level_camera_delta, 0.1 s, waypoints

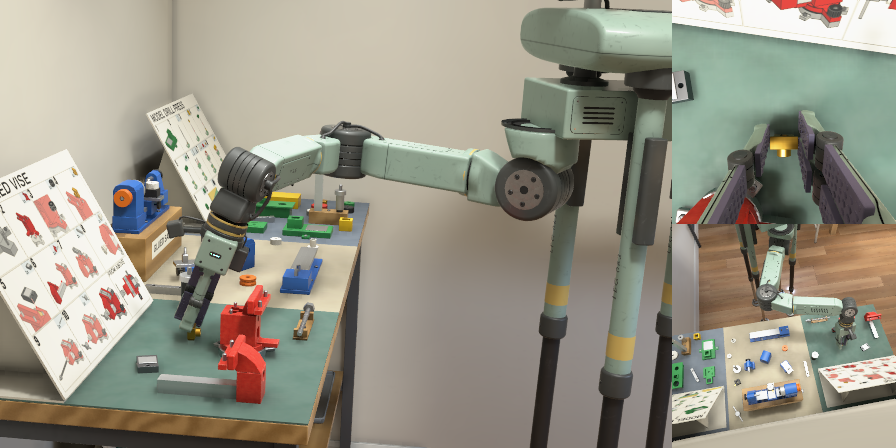R -208 517 1436, -34 94 -1, -4 0 100, 25. Base. Camera 1355, 1 24 97, 100 -4 0

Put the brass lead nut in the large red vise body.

R501489498500500499476 B500500500
